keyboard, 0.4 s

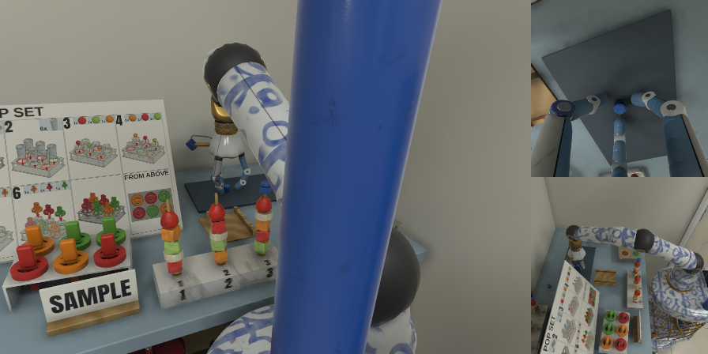R -85 407 879, 1 100 1, 41 -1 91, 41, tips 0 -29 147, 24 14 147, -25 15 147. Base. Camera 438, 2 40 92, 100 -5 0

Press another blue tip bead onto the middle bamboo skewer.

> f3 x11 thumb 0 6 0 index -5 -3 0 middle 5 -3 0
